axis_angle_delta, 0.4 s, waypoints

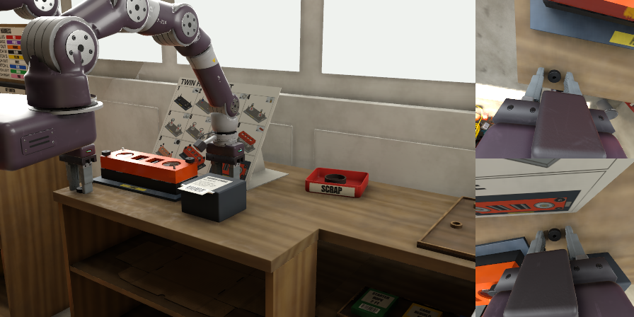R 536 -285 16, 0 0 -100, -18 -98 0, 43. L 386 81 16, 1 0 -100, -18 -98 0, 43. Base. Camera -675 -856 470, 88 39 -27, 40 -92 -1

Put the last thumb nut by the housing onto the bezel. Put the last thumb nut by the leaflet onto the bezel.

right position: 0.0 0.0 -0.1; rotation: -0.27 -0.74 -0.62 0.2
left position: 0.0 0.0 -0.1; rotation: 0.52 0.09 -0.85 0.6
base: 0.0 0.0 0.0
